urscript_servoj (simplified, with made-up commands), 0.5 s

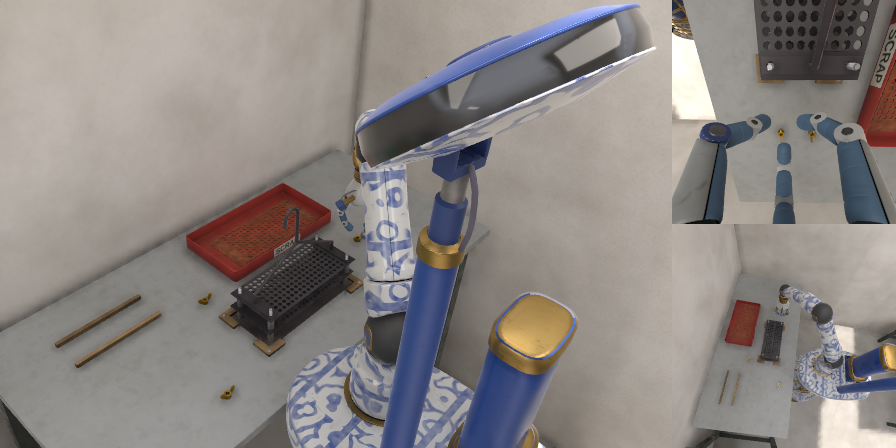R joints 35 33 -15 95 9 54 -23, 401 -349 138, -1 1 -100, 86 -50 -1, 35, tips 0 -26 147, 22 13 146, -22 13 146. Torso joints 527. Base. Camera -316 699 1130, 48 -63 -61, -76 -64 7
servoj([0.6088, 0.5725, -0.2548, 1.6504, 0.1649, 0.9499, -0.3935])
rq_move(192)
set_thumb([0.000, -0.026, 0.147])
set_index([0.022, 0.013, 0.146])
set_middle([-0.022, 0.013, 0.146])
set_torso([0.527])
set_base([0.000, 0.000, 0.0000])

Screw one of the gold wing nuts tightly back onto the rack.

servoj([0.6974, 0.8454, -0.3264, 1.4538, 0.3084, 0.8943, -0.1116])
rq_move(191)
set_thumb([0.000, -0.025, 0.146])
set_index([0.023, 0.012, 0.146])
set_base([0.000, 0.000, -0.0002])
